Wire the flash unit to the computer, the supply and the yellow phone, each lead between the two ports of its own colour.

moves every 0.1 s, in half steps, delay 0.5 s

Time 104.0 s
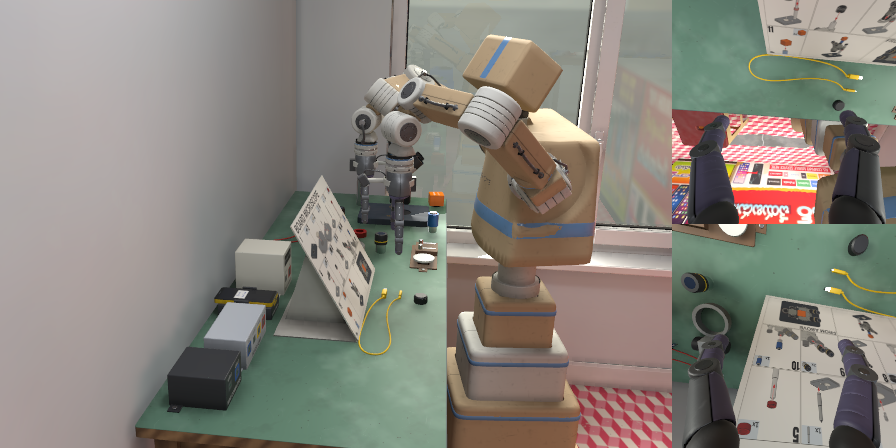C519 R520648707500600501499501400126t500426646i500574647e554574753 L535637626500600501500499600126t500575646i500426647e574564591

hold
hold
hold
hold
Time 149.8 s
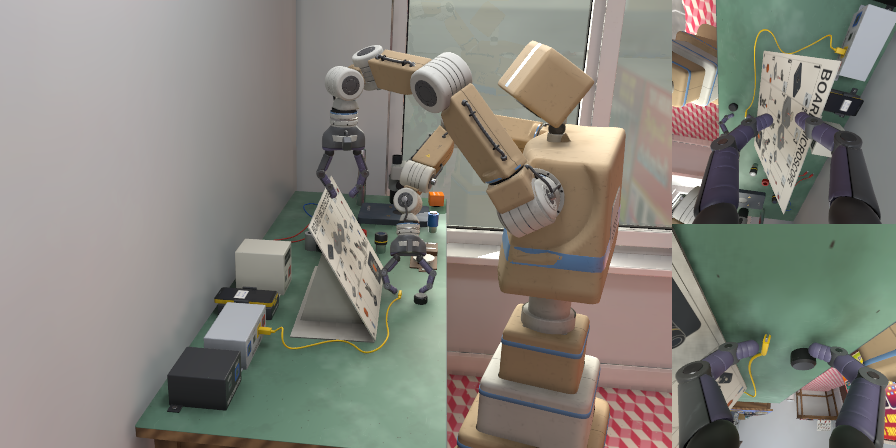C519 R548695680500589453600501502054t500464634i500535634e584599744 L505615639500600500401500487025t500521646i500479646e553550606

R502500499
R502502499
R503498501
Ri500500501
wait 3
R502498499
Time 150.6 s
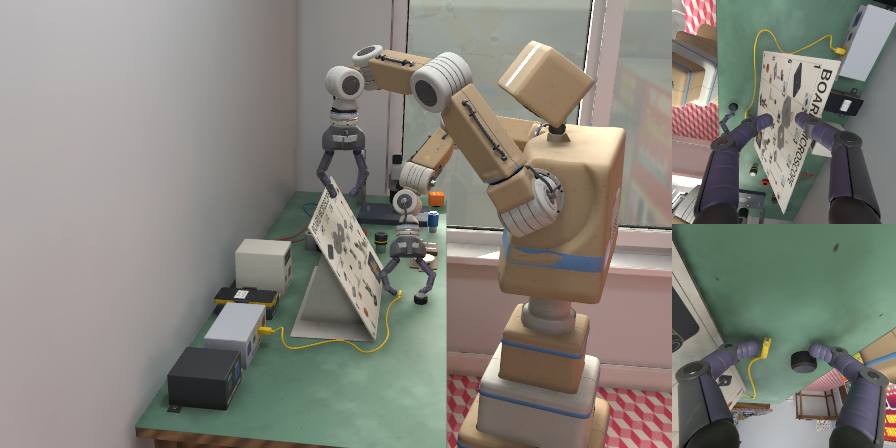C519 R548695680501588453600501502054t500465634i500535634e584600744 L505615639500600500401500487025t500521646i500479646e553550606

Rt500502498i500497496
Rt500504499i500495499
R502500499t500512496i500483495
R499500498t500519492i500472489
Rt500500498i500499498
R500500500t500498500i500505501
R500500500t500497502i500509504
R501500497
R501498497
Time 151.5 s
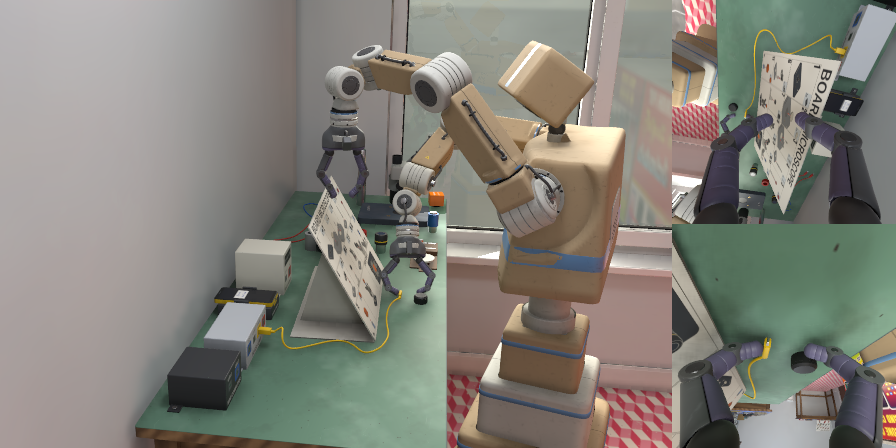C519 R548695680501589454600500502044t500469632i500529632e584600744 L505615639500600500401500487025t500521646i500479646e553550606

Rt500501500
hold
Rt500505500i500495500
hold
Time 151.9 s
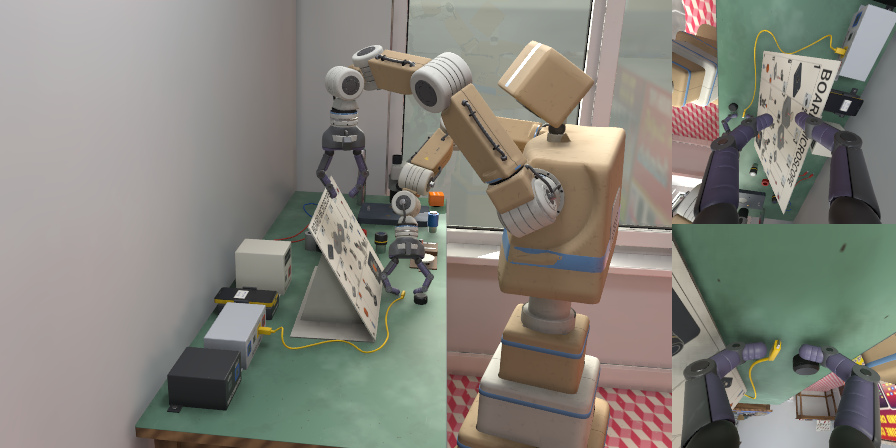C519 R548696680501589453600500503033t500474630i500524630e584601743 L505615639500600500401500487025t500521646i500479646e553550606

Ri500495500
Rt500502500i500495500
Rt500502500i500495500
Rt500502500i500495500
Rt500503500i500495500
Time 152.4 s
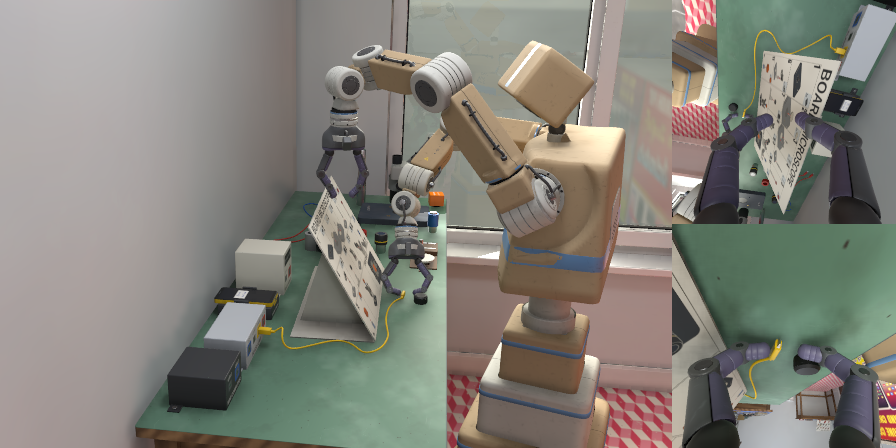C519 R548696680501589453600500502026t500479630i500521630e583601743 L505615639500600500401500487025t500521646i500479646e553550606

Rt500504500i500495500
Rt500504500i500495500
Rt500504500i500495500
Rt500504500i500495500
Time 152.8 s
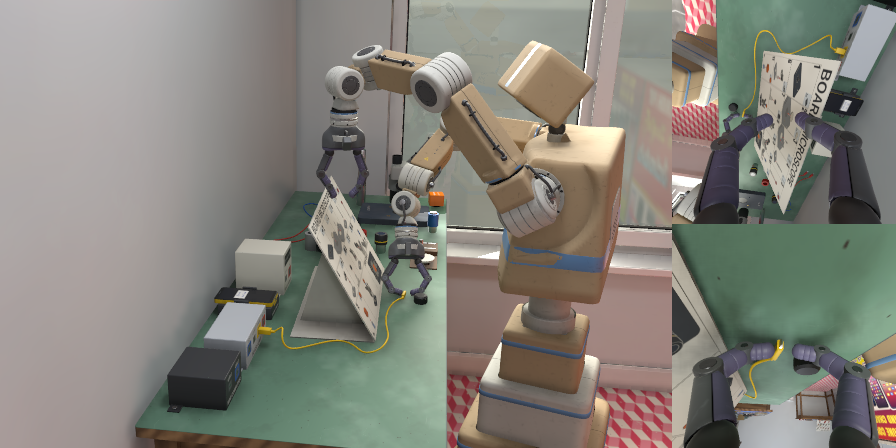C519 R548696680501589453600500502016t500482630i500515630e583601743 L505615639500600500401500487025t500521646i500479646e553550606

Rt500499500i500499500
Rt500507495i500488492
Rt500514489i500478482
Rt500520484i500472474
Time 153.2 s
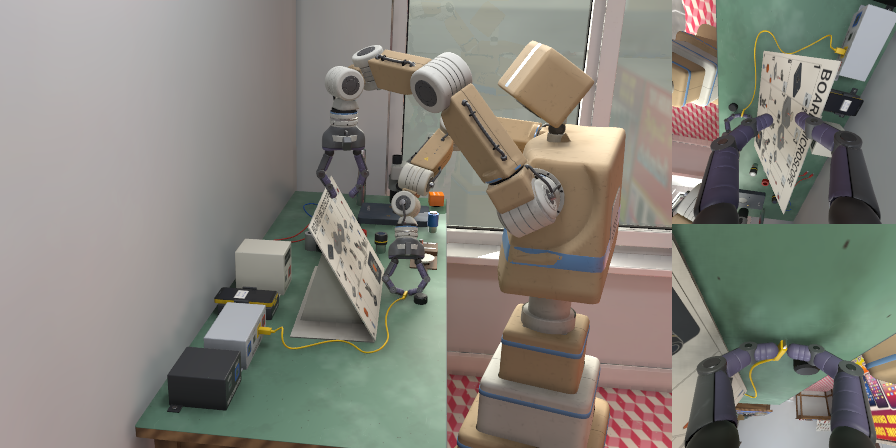C519 R548696680501589453600500502007t500486630i500510631e583601743 L505615639500600500401500487025t500521646i500479646e553550606

Rt500519486i500473477
Rt500520485i500472476
Ri500471476
hold
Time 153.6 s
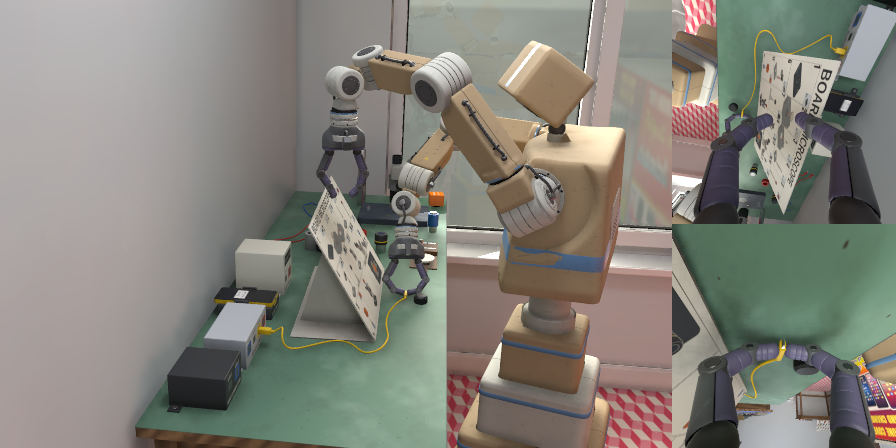C519 R548696680501589454600500502002t500488629i500507629e583601743 L505615639500600500401500487025t500521646i500479646e553550606

Ri500471475
R503494501 L509502500499498498500
R503488501 L515506500499496494500
R502478499 L522512499500492489500e496504502
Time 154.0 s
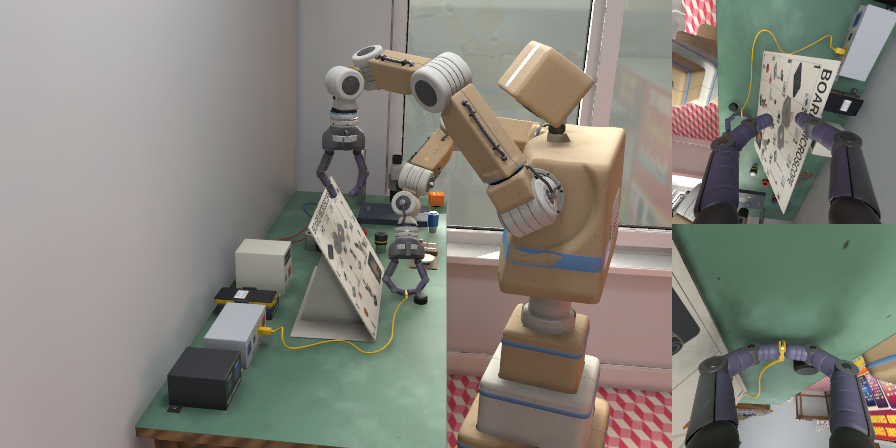C519 R548696680501589453600500502001t500489629i500507630e583601743 L505615639500600500401500487025t500521646i500479646e553550606

R501472497501498502500 L525516498500488485500t500501500i500499500e495506502
R501470493501496506500 L530520498502486479500e487512499
R501468487500492509500 L532526499503482477500i500498500e479516496
R501464478498484516500 L537530499503480472500t500501500e472520491
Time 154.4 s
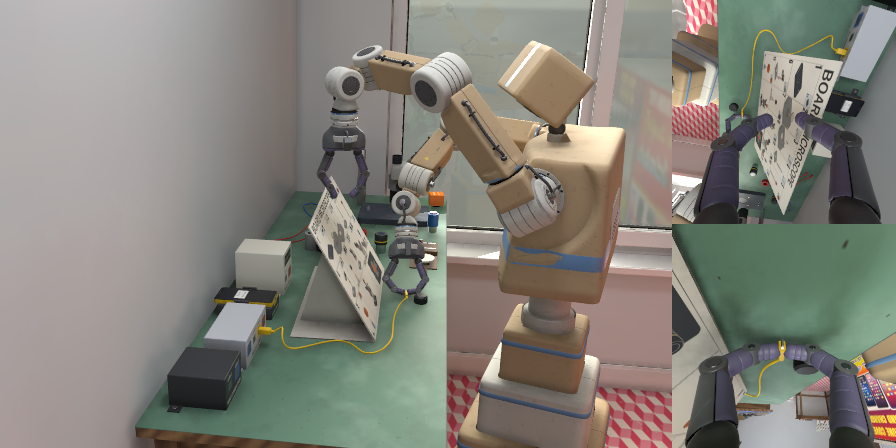C519 R548696680501589454600501502001t500489629i500507630e584601743 L506616639501600499401501486025t500521646i500479646e553550606

R500462470497478523500 L540534498505478467500t500502500e468524481
R500458461494474531500 L540534498508476464500i500499500
R500456454492468536500 L540534496510474463500i500498500
R498448446489464540500 L537530495513472464500t500501500
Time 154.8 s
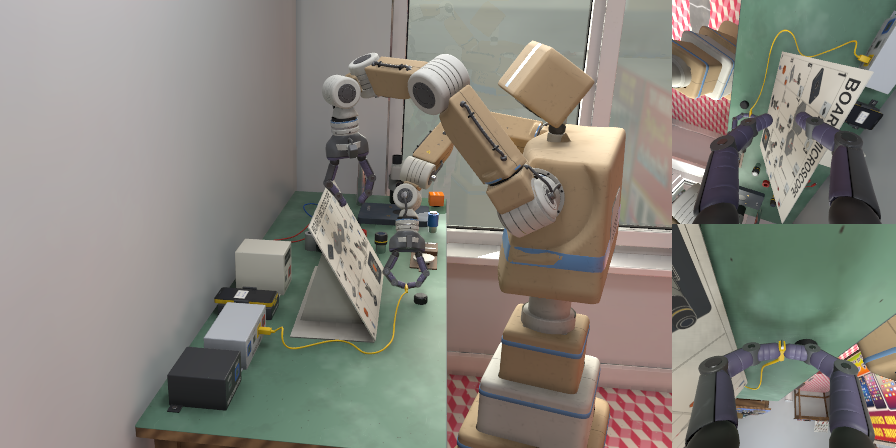C519 R547691679500589454600503504001t500489629i500507630e584597743 L511619639512599500403512479026t500522646i500479646e551551606

R498442442485462541500 L536528493513474466500t500501500e456548430
R498430440483462540500 L534526494512478468500
R496422441481464537500 L533526496512482473500t500501500i500499500
R495424443481468532500 L532524499513484479500
